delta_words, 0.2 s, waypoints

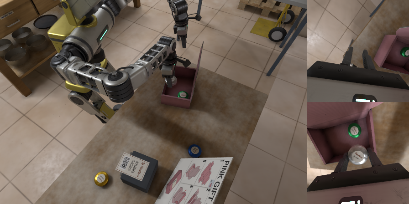R 69 720 622, 13 99 -4, -25 -1 -97, 55. L 156 716 888, 20 98 -6, -14 -3 -99, 30. Base. Camera 846, -2 82 57, 100 2 0

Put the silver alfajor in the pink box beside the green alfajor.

R right 4 down 9 ccw 1 tipright 1 close 2 L right 0 B500500500
